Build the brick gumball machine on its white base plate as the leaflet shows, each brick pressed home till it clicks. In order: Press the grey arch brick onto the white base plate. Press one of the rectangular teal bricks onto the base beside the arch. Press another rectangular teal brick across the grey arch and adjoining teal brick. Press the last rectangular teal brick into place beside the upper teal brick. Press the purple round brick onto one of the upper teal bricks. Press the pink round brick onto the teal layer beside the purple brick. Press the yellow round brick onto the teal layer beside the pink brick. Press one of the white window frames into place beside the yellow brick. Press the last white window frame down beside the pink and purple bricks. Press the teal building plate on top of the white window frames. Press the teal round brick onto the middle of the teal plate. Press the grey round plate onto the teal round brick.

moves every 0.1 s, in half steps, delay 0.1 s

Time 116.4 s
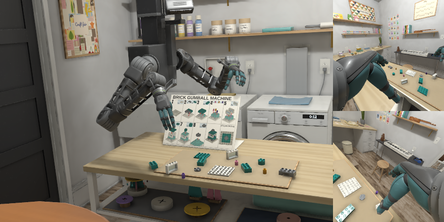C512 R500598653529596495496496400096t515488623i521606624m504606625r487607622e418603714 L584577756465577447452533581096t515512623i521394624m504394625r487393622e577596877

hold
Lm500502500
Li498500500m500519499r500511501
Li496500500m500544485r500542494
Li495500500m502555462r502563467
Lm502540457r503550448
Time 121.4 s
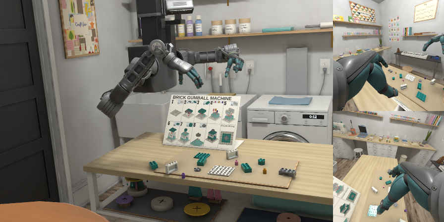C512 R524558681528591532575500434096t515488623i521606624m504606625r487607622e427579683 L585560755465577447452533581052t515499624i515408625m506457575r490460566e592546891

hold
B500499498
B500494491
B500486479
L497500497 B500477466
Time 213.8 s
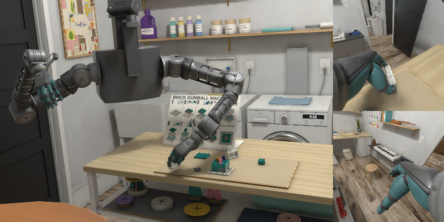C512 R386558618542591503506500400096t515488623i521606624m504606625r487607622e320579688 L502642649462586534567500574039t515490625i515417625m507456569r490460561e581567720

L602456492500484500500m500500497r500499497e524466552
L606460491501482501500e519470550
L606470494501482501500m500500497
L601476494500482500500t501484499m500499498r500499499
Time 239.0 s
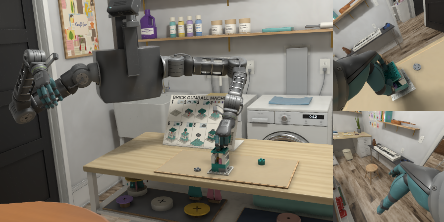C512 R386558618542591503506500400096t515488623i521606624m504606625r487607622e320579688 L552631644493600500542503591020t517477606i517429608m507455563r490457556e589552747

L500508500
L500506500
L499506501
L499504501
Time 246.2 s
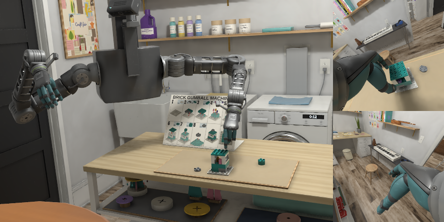C512 R386558618542591503506500400096t515488623i521606624m504606625r487607622e320579688 L560625648487599497519506598034t515485624i515416626m507457574r490460566e589550756

L546492520497462511500t500498500i500504500
L547494519498462510500t500499500i500503500
L547496519497462508500t501489498i501513498m500500499r500500499
L545498519497462508500t500496499i500505499m500499500r500500501
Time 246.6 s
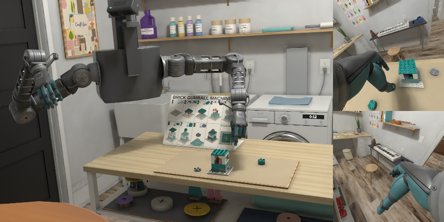C512 R386558618542591503506500400096t515488623i521606624m504606625r487607622e320579688 L570624652481598491492508599028t515483624i515423626m507457574r490460566e588548764

L546498520495462510500t500501500i500499500m500500501r500500501
L546498520497460511500
L549500520498460510500
L549502520498462510500
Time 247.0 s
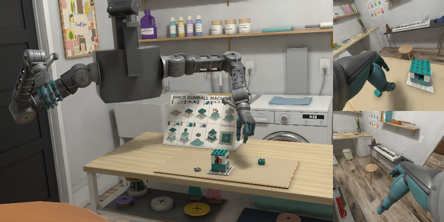C512 R386558618542591503506500400096t515488623i521606624m504606625r487607622e320579688 L579623655478596483465509593026t515481624i515425625m507457574r490460566e586546771

L552504523498462510500
L552506523498462510500
Re499500501 L552508523497460508500e494504520
L547510519497460508500
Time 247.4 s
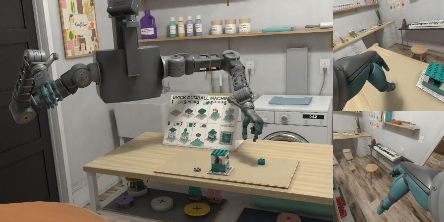C512 R386558618542591503506500400096t515488623i521606624m504606625r487607622e320579688 L589624660477594476442507581026t515482624i515424625m507457574r490460566e585545775

L543510517495462510500
L539514516498462510500
L535520514498462510500
L531532510497466508500
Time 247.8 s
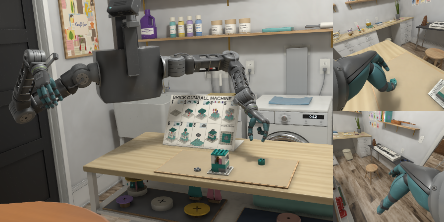C512 R386558618542591503506500400096t515488623i521606624m504606625r487607622e320579688 L598626663479592468422504562026t515482624i515424625m507457574r490460566e584546778

L531548507498472507500
L523560501500480506500
L510562493498486504500
L500552492499490501500
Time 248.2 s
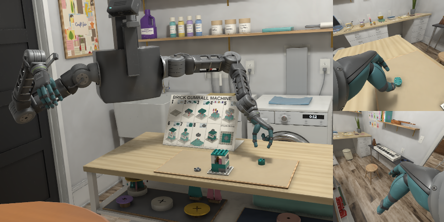C512 R386558618542591503506500400096t515488623i521606624m504606625r487607622e320579688 L603636663481591463412501548026t515482624i515424625m507457574r490460566e586547774

L497538494
L497520497500496500500
hold
hold
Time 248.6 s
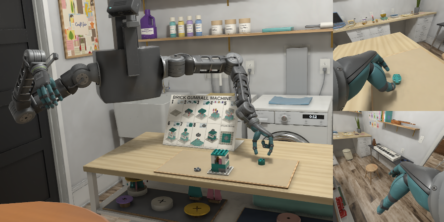C512 R386558618542591503506500400096t515488623i521606624m504606625r487607622e320579688 L603643662482590462410500544026t515482624i515424625m507457574r490460566e587549768

L500500500
hold
L497506494
L495516486
L492526480501502501500
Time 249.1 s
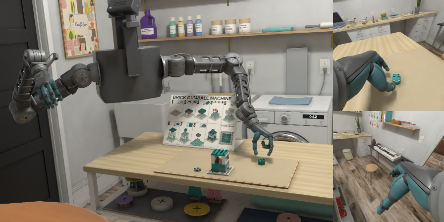C512 R386558618542591503506500400096t515488623i521606624m504606625r487607622e320579688 L602643662482590462410500544026t515482624i515424625m507457574r490460566e587549768

L491530478
L491530481
L495524486
L496516490
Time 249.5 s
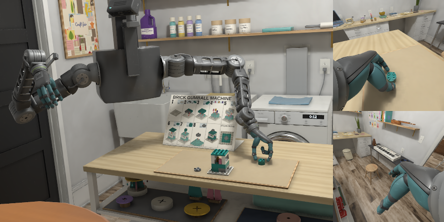C512 R386558618542591503506500400096t515488623i521606624m504606625r487607622e320579688 L600649658481591462410499545026t515482624i515424625m507457574r490460566e588551761

hold
hold
hold
Lt500494500i500505500
Lt500488500i500511500
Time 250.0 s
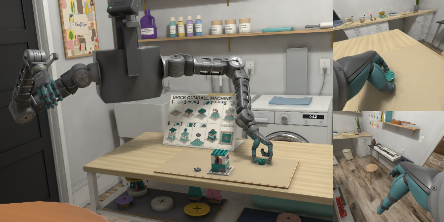C512 R386558618542591503506500400096t515488623i521606624m504606625r487607622e320579688 L600651657481591462410500545026t515482624i515425625m507457574r490460566e588552759

Li500511500
Lt500490500i500511500
Lt500498499i500504499m500500499r500500499
Lt501492497i502508497m500500497r500500497
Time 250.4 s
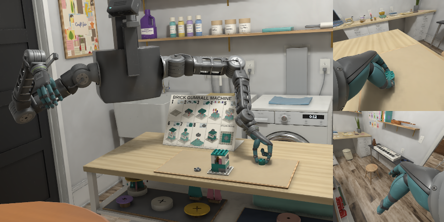C512 R386558618542591503506500400096t515488623i521606624m504606625r487607622e320579688 L600650657481591462410500545015t515474625i515432626m507457574r490460566e588552759

L499500501t501487496i502512496
L500486500m500500497r500500497
L500466500500498500500t501486496i501514496m500500497r500500497
L500440500t501486497m500500497r500500497
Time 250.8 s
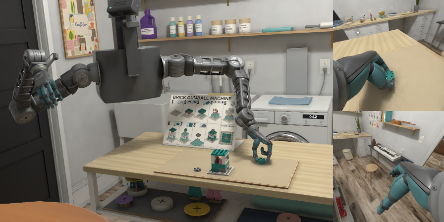C512 R386558618542591503506500400096t515488623i521606624m504606625r487607622e320579688 L600649657481591462410500544015t515474624i515433625m507457571r490460563e588552760

L497420500500498500500m500500497r500500497
L489406497500496500500m500500497r500499497
L473402492500494500500
L445416485500490500500m500500497r500499497
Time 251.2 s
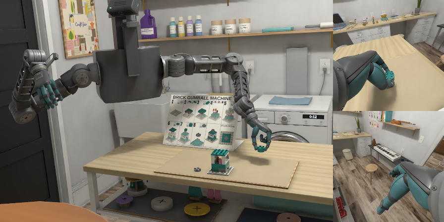C512 R386558618542591503506500400096t515488623i521606624m504606625r487607622e320579688 L599633657482591462409500542014t515474624i515433625m507457567r490459559e587549767

L421438480500484500500
L402464474500482500500
L396480471500482500500m500499498r500499499
L394496471501482499500e514508416
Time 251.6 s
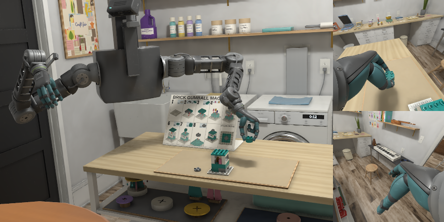C512 R386558618542591503506500400096t515488623i521606624m504606625r487607622e320579688 L583621652486591460405500532014t515474624i515433625m507457564r490458556e588548765

L395502472501482499500e509508401
L402508471500484500500e504510398
L409514475501484501500e497516399
L423516479500484500500e491518405
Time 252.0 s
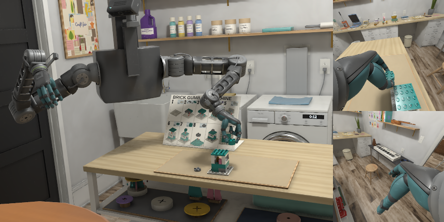C512 R386558618542591503506500400096t515488623i521606624m504606625r487607622e320579688 L563622647491590458402500520015t515474624i515433625m507456563r490457556e589550747

L438514484500486500500
L459516489500490500500
L476516495501492501500
L490510498
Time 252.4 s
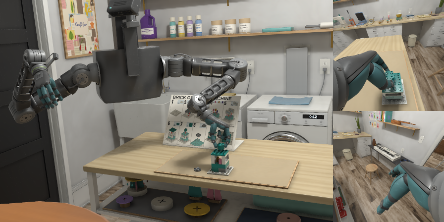C512 R386558618542591503506500400096t515488623i521606624m504606625r487607622e320579688 L551625644495591458401500512015t515474624i515433625m507456563r490457556e587553732

hold
hold
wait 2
L500502497499500499500
L500504494
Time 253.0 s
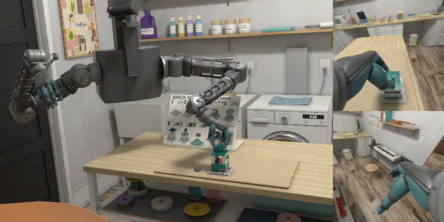C512 R386558618542591503506500400096t515488623i521606624m504606625r487607622e320579688 L551626644495591458401500510015t515474624i515433625m507456563r490457556e587554729

L499508496
L500508497
L500506500
L500504500
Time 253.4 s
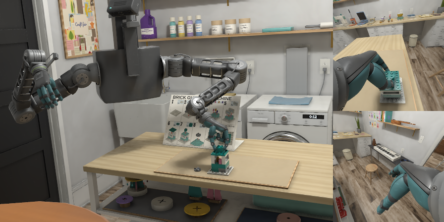C512 R386558618542591503506500400096t515488623i521606624m504606625r487607622e320579688 L551627643496590457401500510015t515474624i515433625m507456563r490457556e586555729

L499502501
L500502503
L499502501
L499502501
L497502500
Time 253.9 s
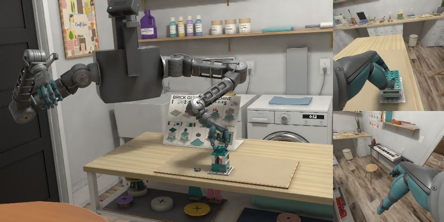C512 R386558618542591503506500400096t515488623i521606624m504606625r487607622e320579688 L551627643496590457401500510015t515474624i515433625m507456563r490457556e586555729

Lt500486496m500499500r500499500
L499502499
hold
L500502497
L501502499
L503502500
hold
L501504501
L499504501
hold
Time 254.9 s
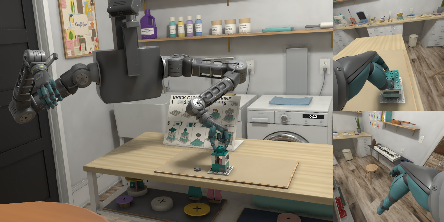C512 R386558618542591503506500400096t515488623i521606624m504606625r487607622e320579688 L551628643496590457401500510015t515474624i515433625m507455563r490456556e586555729

L499504501
hold
hold
L500500500
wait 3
L499502501t499491498i501508498
Lt500499500i500501500
L499504501t500502500i500498500
Lt500504500i500497500
Lt500508500i500493500m500501502r500501502
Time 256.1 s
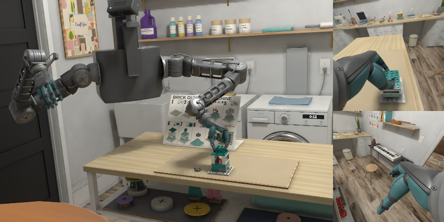C512 R386558618542591503506500400096t515488623i521606624m504606625r487607622e320579688 L550628643496590457401500510018t515475624i515431625m507455563r490456556e586555729

Lt499515500i500486500m500501505r500501505
Lt499515500i500485500m500502507r500501505
Lt500508500i501487500m499501507r500501505
Lt500501500i500497500m499500506r500501505
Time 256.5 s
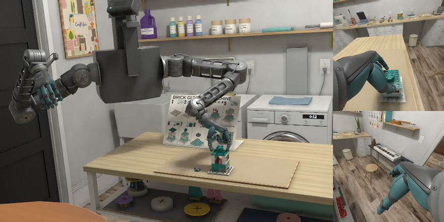C512 R386558618542591503506500400096t515488623i521606624m504606625r487607622e320579688 L550628643496590458401500510039t514490624i515416625m507457569r490458561e586556729

Lt500498500i500503500r500502504
L500492500501500499500r500501503
L500472497509502497500m500500501
L490460495513502496500
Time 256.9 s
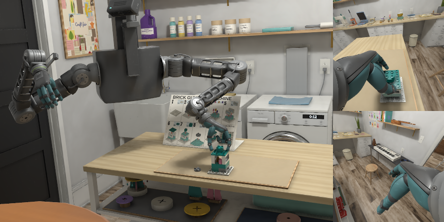C512 R386558618542591503506500400096t515488623i521606624m504606625r487607622e320579688 L550627643496591458401501510037t515489624i515417625m506456574r490460566e586555728

L468468497519500496500
L453488503520500495500
L457504504516500496500
L476516503510500499500
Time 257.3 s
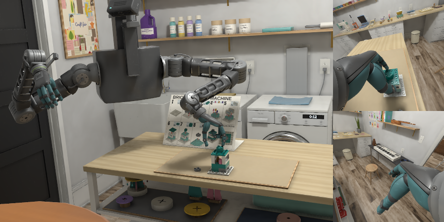C512 R386558618542591503506500400096t515488623i521606624m504606625r487607622e320579688 L544622643499595470401502511037t514489624i515418625m506457574r490459566e584554722

L490524504e492504483
L494532508i500503500
L493534510501500501500i500505501
L492540512i500506501
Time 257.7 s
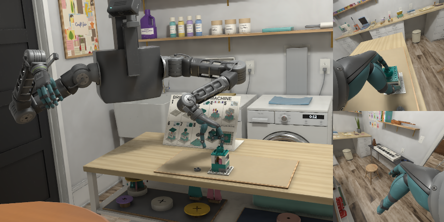C512 R386558618542591503506500400096t515488623i521606624m504606625r487607622e320579688 L543624644501596471401504511039t514489624i515414624m506457574r490459566e583554718

L492540512i499507501
L494538511i499508501
L495528507i498509501
L497516503i498510501
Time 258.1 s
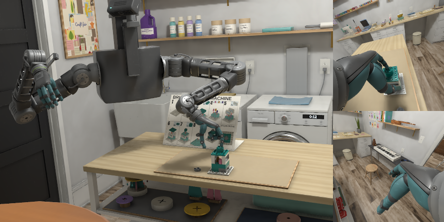C512 R386558618542591503506500400096t515488623i521606624m504606625r487607622e320579688 L542624644504595470401507510039t515489624i516414625m506457574r490459566e582555717

L497504500i498510501
L497496500i499511500
hold
Li501500500
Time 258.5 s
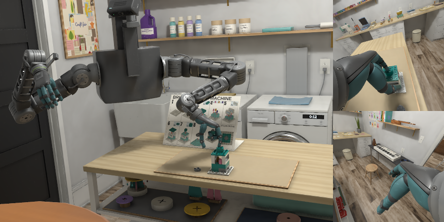C512 R386558618542591503506500400096t515488623i521606624m504606625r487607622e320579688 L542623644501596472401504511034t514489624i514423626m506457574r490459566e583555717

Li501495500
Li500494500
L500500500
L500502500
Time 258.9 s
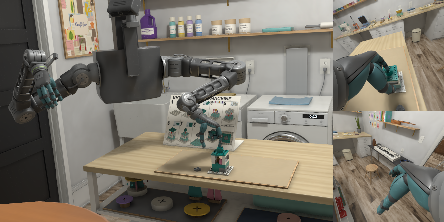C512 R386558618542591503506500400096t515488623i521606624m504606625r487607622e320579688 L542623644499596472401502511036t514489624i515419626m506457574r490459566e583555718

L500506500500500503500
L499512501
L498516504
L498520507
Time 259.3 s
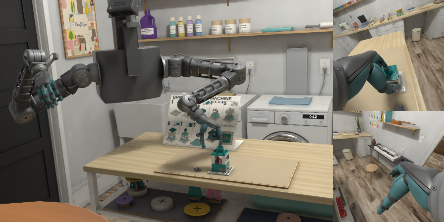C512 R386558618542591503506500400096t515488623i521606624m504606625r487607622e320579688 L542624644498596472401502511036t514489624i515418625m506457574r490459566e583555718

L497528508
L497534511i500499500
L494538514
L494542514
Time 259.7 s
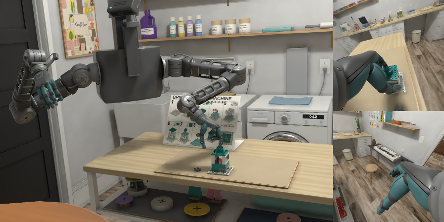C512 R386558618542591503506500400096t515488623i521606624m504606625r487607622e320579688 L542625644501596470401504510035t514489624i516420625m506457574r490459566e583556718

L494542514i498497501
L495532510e500498500
L496518504i497496502e501494501
L497502500i497496502
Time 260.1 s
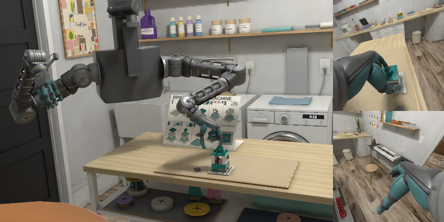C512 R386558618542591503506500400096t515488623i521606624m504606625r487607622e320579688 L542625644502595470401505511036t515489624i516420624m506457574r490459566e583556718

L499490499
L501488499
L503490497
Li501501499
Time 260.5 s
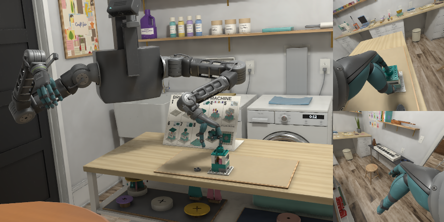C512 R386558618542591503506500400096t515488623i521606624m504606625r487607622e320579688 L542623644499596472401502511037t515489624i514416626m506457574r490459566e583554718

Li501502499
hold
L496496496t500495500i500505500
L482490487496504501500i500505500
L466484475491508503500i500505500
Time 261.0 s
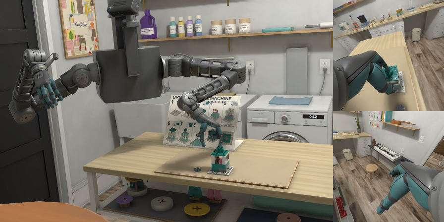C512 R386558618542591503506500400096t515488623i521606624m504606625r487607622e320579688 L542622644498596472401501511035t515488624i515419625m506457574r490459566e583554718

L449478466487512504500
L440484468484516504500t501491499i501509499m500500498r500500498e484502468
L439510491480518505500t500499500i500502500m501500500r500501500e492510486
L454540521481518506500i500499500m500500501r500500501e502522511
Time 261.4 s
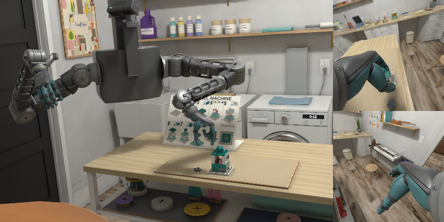C512 R386558618542591503506500400096t515488623i521606624m504606625r487607622e320579688 L533619638494594465402500518026t515482624i515425625m506457574r490459565e581554713

L480566552484514506500t500503501r500500501e511532539
L499574564487510504500e518530552
L507574567490508504500e515528554
L506568560491508503500
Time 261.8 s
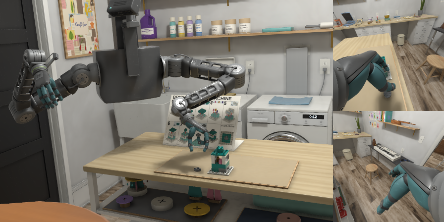C512 R386558618542591503506500400096t515488623i521606624m504606625r487607622e320579688 L527629645487589456404500528027t515483625i515425625m506457574r490460566e582559718

L507558548493506504500e508530550
L503546535494506503500e504530543
L502536520494506503500
L501524507
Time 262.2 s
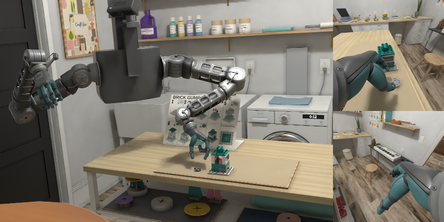C512 R386558618542591503506500400096t515488623i521606624m504606625r487607622e320579688 L528641655483586452406499533027t515483625i515424625m506457574r490460566e584565728

L501512501497502500500
hold
L500500500
hold
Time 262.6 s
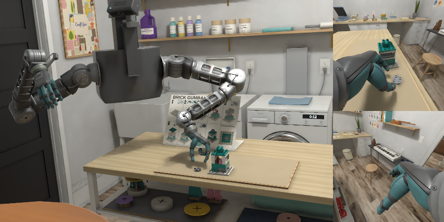C512 R386558618542591503506500400096t515488623i521606624m504606625r487607622e320579688 L528644656481585451406500535027t515483625i515424625m506457574r490460566e584567730

hold
L497508491
L492518480500498500500e488528490
L490528471
L488532473500498500500
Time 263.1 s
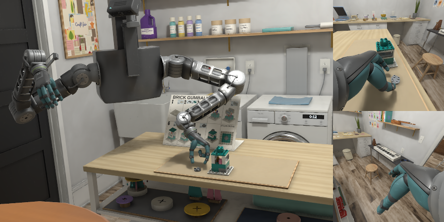C512 R386558618542591503506500400096t515488623i521606624m504606625r487607622e320579688 L527647653482585450406500534027t515483625i515424625m506457574r490460566e583569729

L492526477
L495520486
L497512494
hold
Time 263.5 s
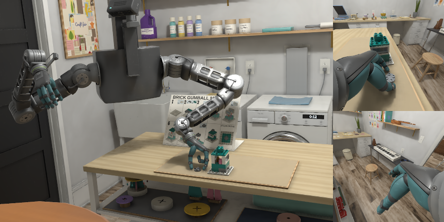C512 R386558618542591503506500400096t515488623i521606624m504606625r487607622e320579688 L525651649482585450406500534027t515483625i515424625m506457574r490460566e580573725

hold
Lt500489500i500509501
L497504500t500487500i500511501
Lt499487500i500512500
L494502503t500496499i500507498
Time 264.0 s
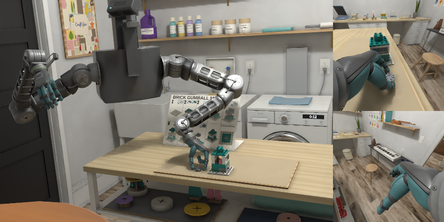C512 R386558618542591503506500400096t515488623i521606624m504606625r487607622e320579688 L526651649482585450406500534018t515475625i515428626m506457574r490460566e580574725

L496494501501506501500t500494498i501510497m500500498r500500498
L499480496501512501500t501490497i502513497m500500497r500500497
L505452482500520500500t501491498i501508499m500500497r500500497
L507428466500524500500t500494498i500505499m500500497r500500497e521450516
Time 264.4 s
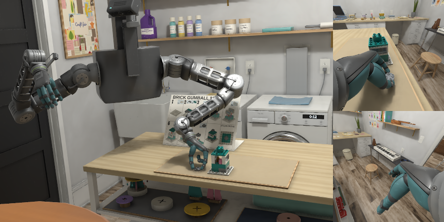C512 R386558618542591503506500400096t515488623i521606624m504606625r487607622e320579688 L525650649480585451407500537015t515474625i515432625m506456573r490460564e581572726

L507412452500528500500m500500497r500500497e522440515
L511404444499528501500t500495499m500500497r500499498e519438515
L512400440499528501500
L515402443500530500500
